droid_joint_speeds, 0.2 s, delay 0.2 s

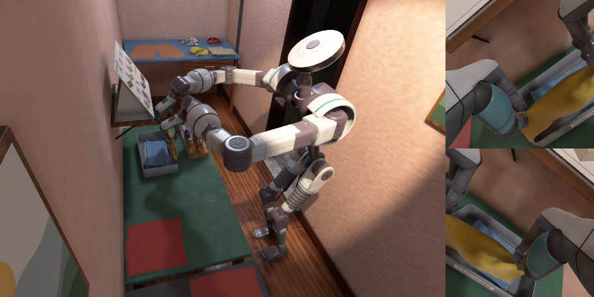R joints 77 63 -54 106 59 -66 32, 747 -348 204, 0 1 -100, 99 15 0, 0, tips 17 52 150, 29 59 154, 6 64 152. L joints 106 13 -91 95 48 -83 83, 738 -171 207, 1 1 -100, -100 3 -1, 0, tips 22 -37 152, 29 -58 153, 6 -57 152. Torso joints 496. Base. Camera 861 1038 1110, -27 -74 -62, -96 29 7

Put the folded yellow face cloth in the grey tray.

[-0.08, -0.02, -0.02, -0.15, -0.01, 0.16, -0.10, 1.00, 0.000, 0.000, 0.000, 0.000, 0.000, 0.000, 0.000, 0.000, 0.000, -0.07, -0.12, -0.07, -0.20, -0.07, 0.12, 0.00, 1.00, 0.000, 0.000, 0.000, 0.000, 0.000, 0.000, 0.000, 0.000, 0.000, -0.001, 0.000, 0.000, 0.00]
